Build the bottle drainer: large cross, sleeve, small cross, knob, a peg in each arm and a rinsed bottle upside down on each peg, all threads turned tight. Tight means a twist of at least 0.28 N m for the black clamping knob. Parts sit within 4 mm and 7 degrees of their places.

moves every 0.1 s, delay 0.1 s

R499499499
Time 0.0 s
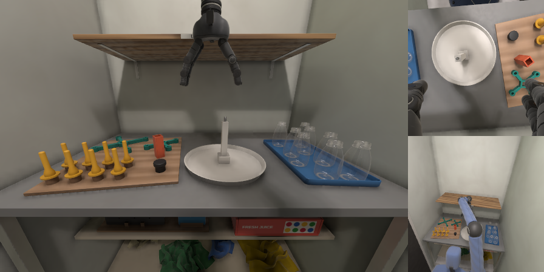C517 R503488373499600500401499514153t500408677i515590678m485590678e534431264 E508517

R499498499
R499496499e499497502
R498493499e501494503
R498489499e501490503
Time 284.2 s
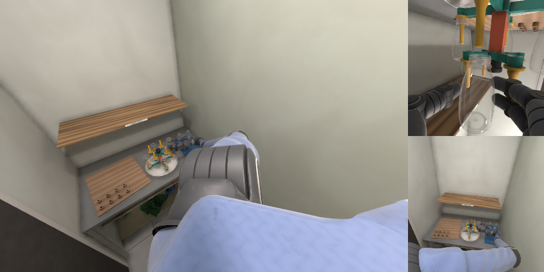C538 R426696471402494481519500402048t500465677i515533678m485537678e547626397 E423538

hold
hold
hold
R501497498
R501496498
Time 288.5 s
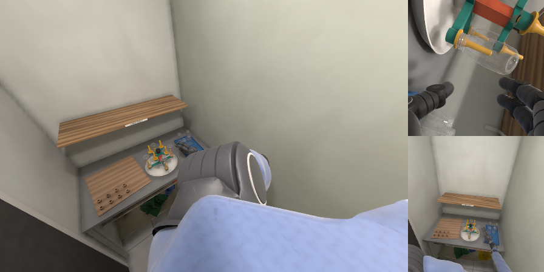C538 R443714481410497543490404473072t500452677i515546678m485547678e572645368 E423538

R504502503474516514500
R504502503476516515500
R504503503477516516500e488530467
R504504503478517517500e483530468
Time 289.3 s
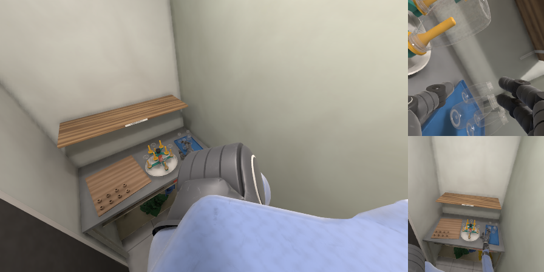C538 R449719486441505580543418537072t500452677i515546678m485547678e564671338 E423538

R504508503485518523500
R504509504487519524500
R504510504489519525500
R503509503491518525500
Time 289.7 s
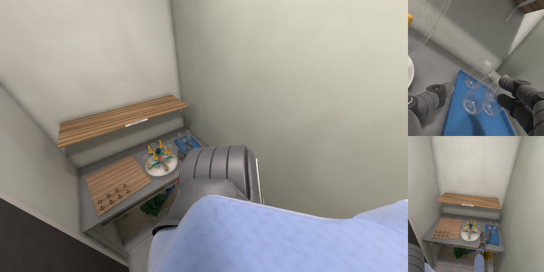C538 R452724488462509592577448537072t500452677i515546678m485547678e546684323 E423538

R503509503492518526500e439516480
R503508503494518526500e440512485
R503505502496514520500e452507490
R502501501497509513500
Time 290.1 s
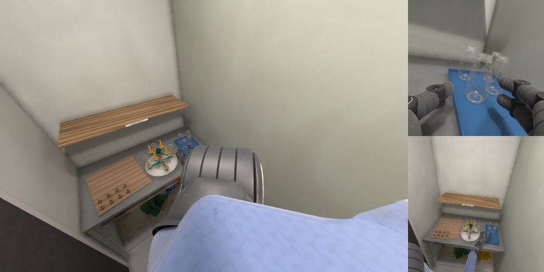C538 R454730490485510598598492515072t500452677i515546678m485547678e517692312 E423538

R502498501499505506500
hold
hold
hold
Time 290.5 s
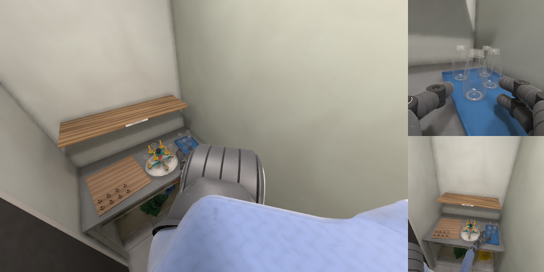C538 R455730490491511599600500509072t500452677i515546678m485547678e513693311 E423538

hold
hold
hold
R500498500
hold
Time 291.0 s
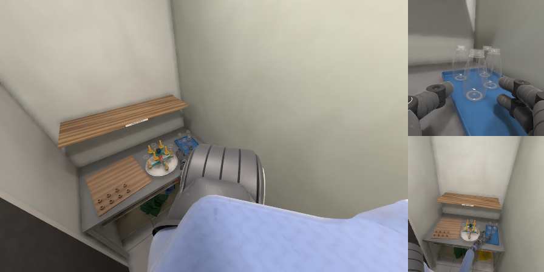C538 R454730490491510599600500509072t500452677i515546678m485547678e513693311 E423538

hold
hold
R500499509
R499501520
R498502529
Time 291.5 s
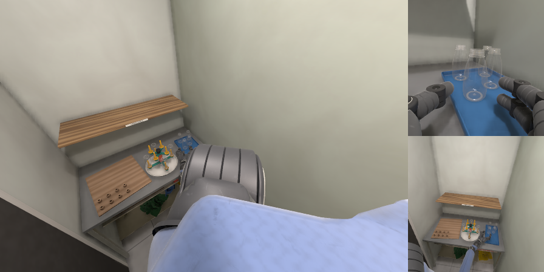C538 R454731494491510599600500509072t500452677i515546678m485547678e510692316 E423538

R498503532
R498501527
R500499518
R501498508
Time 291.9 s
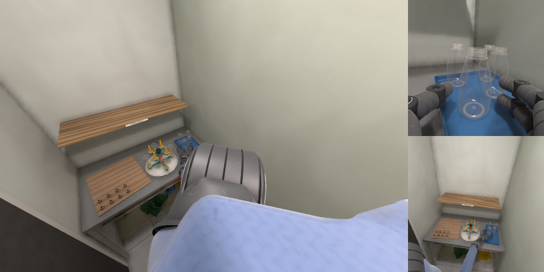C538 R453733505491510599600500509072t500452677i515546678m485547678e506689325 E423538

hold
hold
R500498499
hold
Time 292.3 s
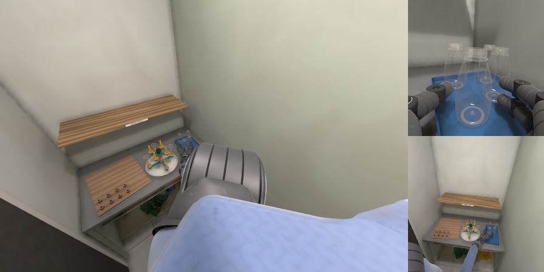C538 R453732507491510599600500509072t500452677i515546678m485547678e505689327 E423538

hold
hold
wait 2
R500498499t500505500i500495500m500495500
R500499500
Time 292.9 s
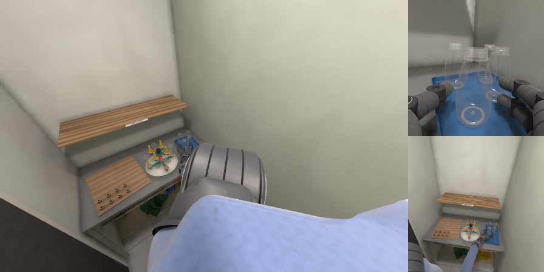C538 R453733507491510599600500509072t500452677i515546678m485547678e505689327 E423538

Rt500505500i500495500m500495500
Rt500505500i500495500m500495500
R501497499t500505500i500495500m500495500
Rt500505500i500495500m500495500
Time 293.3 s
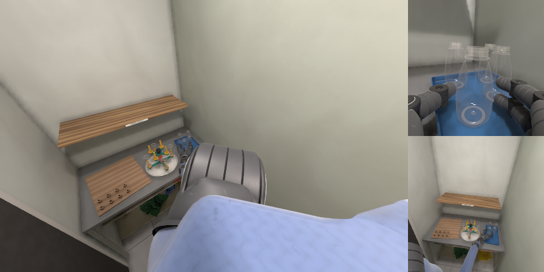C538 R453733508491511599600500509061t500458677i515541678m485541678e505689327 E423538

Rt500505500i500495500m500495500
Rt500505500i500495500m500495500
Rt500500499i500499500m500501500
Rt500504499i500498500m500498500
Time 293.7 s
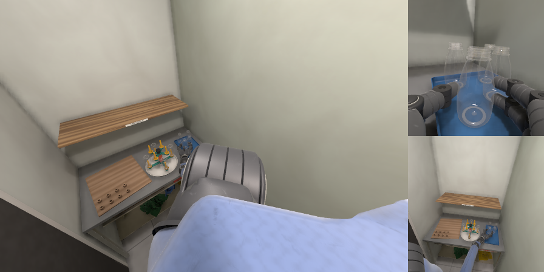C538 R453733508491510599600500509052t500462677i515536678m485537678e505689327 E423538

Rt500508498i500495499m500495499
Rt500510498i500493498m500492498
hold
Rt500509498i500493498
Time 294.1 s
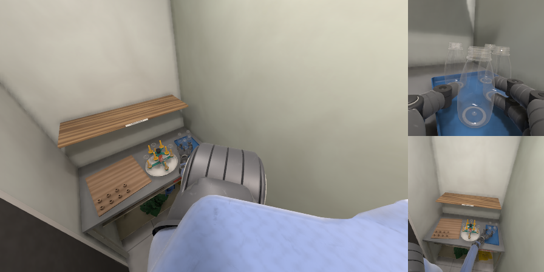C538 R453733508491510599600500509050t500463676i515535678m485536678e505689327 E423538

Rm500493499
Ri500494499
R500496498
R500488497500499499500
R499479496502497496500e516499503
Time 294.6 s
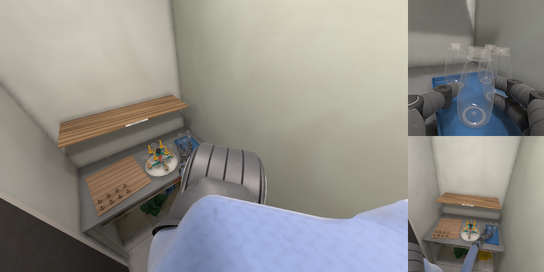C538 R453732507491511599600500510050t500463676i515535678m485536678e505689327 E423538

R494473494506489485500
R489472492510481473500
R487473491514477468500
R486474491517475467500
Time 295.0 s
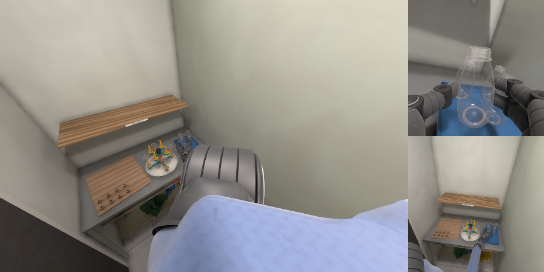C538 R449721505474506596591469527050t500463676i515535678m485536678e522687330 E423538

R487474491520474467500
R488473491523473468500
R488473491526474471500e552448556
R488473492528474473500
